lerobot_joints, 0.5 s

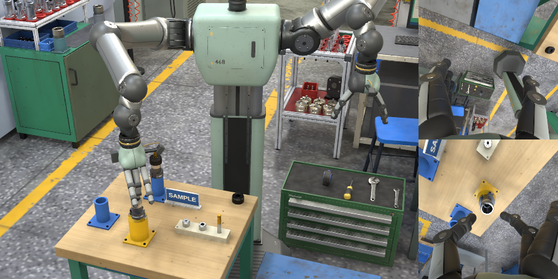R joints 109 31 -122 74 -71 21 107, 644 -269 190, 4 2 -100, 90 44 4, 44, tips 0 -32 145, 23 103 129, 0 30 146, -23 103 129. L joints -8 131 13 121 -68 36 -134, 413 397 334, 0 0 -100, 0 -100 0, 126, tips 0 76 145, 23 -74 147, 0 -74 147, -23 -74 147. Torso joints 806. Base. Camera 1929 85 1087, -87 -9 -49, -9 100 -2
{"right_j1.pos": 109.2, "right_j2.pos": 30.7, "right_j3.pos": -121.5, "right_j4.pos": 73.8, "right_j5.pos": -71.3, "right_j6.pos": 20.9, "right_j7.pos": 106.7, "right_grip.pos": 35, "right_thumb_x.pos": 0.0, "right_thumb_y.pos": -31.8, "right_thumb_z.pos": 145.1, "right_index_x.pos": 23.0, "right_index_y.pos": 103.1, "right_index_z.pos": 128.6, "right_middle_x.pos": 0.0, "right_middle_y.pos": 30.0, "right_middle_z.pos": 146.4, "right_ring_x.pos": -23.0, "right_ring_y.pos": 103.0, "right_ring_z.pos": 128.7, "left_j1.pos": -8.0, "left_j2.pos": 131.5, "left_j3.pos": 13.3, "left_j4.pos": 120.9, "left_j5.pos": -67.8, "left_j6.pos": 35.5, "left_j7.pos": -133.9, "left_grip.pos": 100, "left_thumb_x.pos": 0.0, "left_thumb_y.pos": 75.7, "left_thumb_z.pos": 144.9, "left_index_x.pos": 23.0, "left_index_y.pos": -74.1, "left_index_z.pos": 146.5, "left_middle_x.pos": 0.0, "left_middle_y.pos": -74.1, "left_middle_z.pos": 146.5, "left_ring_x.pos": -23.0, "left_ring_y.pos": -74.1, "left_ring_z.pos": 146.5, "t1.pos": 805.8, "forward.pos": 0.0, "left.pos": 0.0, "turn_left.pos": 0.0}

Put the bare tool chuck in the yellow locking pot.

{"right_j1.pos": 103.6, "right_j2.pos": 31.2, "right_j3.pos": -121.2, "right_j4.pos": 73.8, "right_j5.pos": -67.1, "right_j6.pos": 16.5, "right_j7.pos": 107.5, "right_grip.pos": 36, "right_thumb_x.pos": 0.0, "right_thumb_y.pos": -32.1, "right_thumb_z.pos": 144.6, "right_index_x.pos": 23.0, "right_index_y.pos": 103.0, "right_index_z.pos": 128.7, "right_middle_x.pos": 0.0, "right_middle_y.pos": 30.4, "right_middle_z.pos": 146.5, "right_ring_x.pos": -23.0, "right_ring_y.pos": 102.9, "right_ring_z.pos": 128.8, "left_j1.pos": -7.9, "left_j2.pos": 131.4, "left_j3.pos": 13.3, "left_j4.pos": 120.9, "left_j5.pos": -67.8, "left_j6.pos": 35.5, "left_j7.pos": -133.9, "left_grip.pos": 100, "left_thumb_x.pos": 0.0, "left_thumb_y.pos": 75.7, "left_thumb_z.pos": 144.9, "left_index_x.pos": 23.0, "left_index_y.pos": -74.1, "left_index_z.pos": 146.5, "left_middle_x.pos": 0.0, "left_middle_y.pos": -74.1, "left_middle_z.pos": 146.5, "left_ring_x.pos": -23.0, "left_ring_y.pos": -74.1, "left_ring_z.pos": 146.5, "t1.pos": 805.9, "forward.pos": -0.1, "left.pos": -0.2, "turn_left.pos": 0.0}
